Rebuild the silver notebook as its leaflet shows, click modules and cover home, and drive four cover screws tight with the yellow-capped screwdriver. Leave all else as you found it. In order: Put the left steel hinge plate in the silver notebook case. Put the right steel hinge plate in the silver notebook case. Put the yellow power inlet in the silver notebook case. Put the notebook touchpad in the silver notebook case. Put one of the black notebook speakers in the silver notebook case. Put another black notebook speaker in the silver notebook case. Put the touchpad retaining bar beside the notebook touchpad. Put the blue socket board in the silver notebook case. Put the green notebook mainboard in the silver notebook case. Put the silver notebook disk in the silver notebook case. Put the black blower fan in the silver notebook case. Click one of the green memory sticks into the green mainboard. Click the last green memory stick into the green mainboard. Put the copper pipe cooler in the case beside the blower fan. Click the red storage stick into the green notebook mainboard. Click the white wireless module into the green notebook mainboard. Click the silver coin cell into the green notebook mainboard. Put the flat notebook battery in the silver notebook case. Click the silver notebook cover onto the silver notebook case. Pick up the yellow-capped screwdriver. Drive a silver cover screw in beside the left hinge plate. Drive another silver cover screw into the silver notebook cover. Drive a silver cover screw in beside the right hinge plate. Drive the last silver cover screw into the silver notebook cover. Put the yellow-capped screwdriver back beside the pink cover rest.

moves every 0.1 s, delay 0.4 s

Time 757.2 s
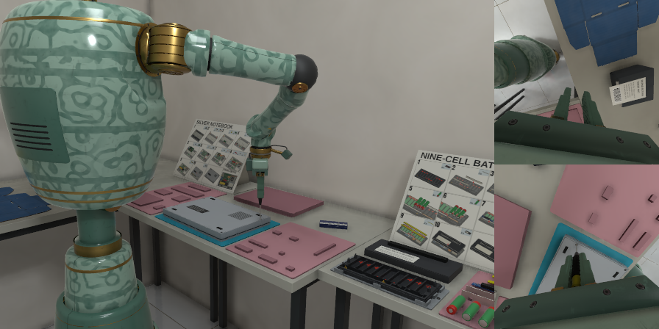C513 R511598568501600500470500405012e532500514 L340579616500600500475500597022e280492589

R500500500500561500500
R500500500500561501500
R500500500501561501500
R501500499501561500500
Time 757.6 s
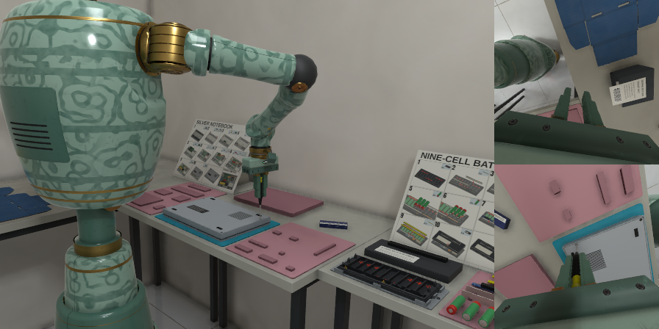C513 R510599568501600500407501463012e532500514 L340579616500600500475500597022e280492589

R501500500500560500500e500498501
R501500500500561501500
R500500501500561500500
R500500500500561500500
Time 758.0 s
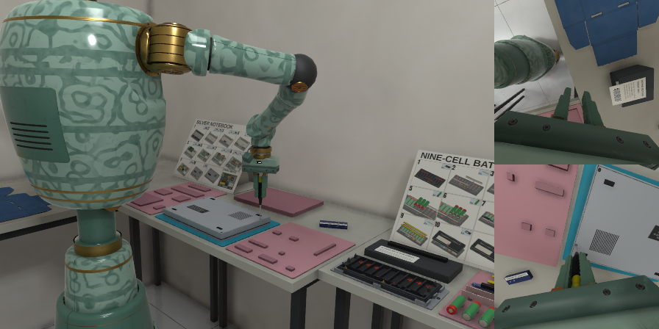C513 R510599568500600500419500558012e532501514 L340579616500600500475500597022e280492589

R500500500500557500500e500498502
R500500500501536500500
hold
R500500500500502500500
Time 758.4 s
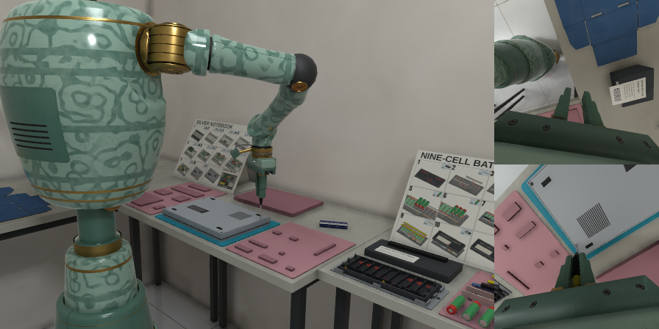C513 R511598568499600499483501599012e532500514 L340579616500600500475500597022e280492589

hold
hold
hold
hold
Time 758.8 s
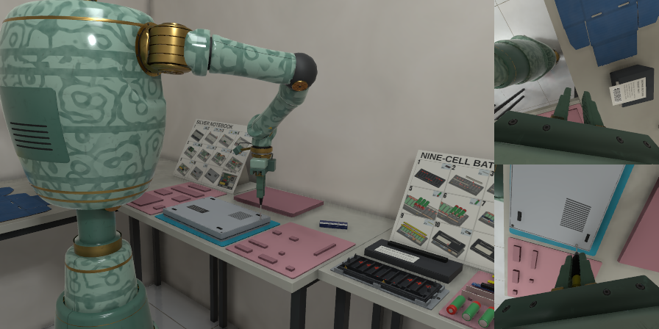C513 R511598568499600500526501597012e532500514 L340579616500600500475500597022e280492589

hold
R500499499500476500500
R499498499500451500500
R499498500500440500500
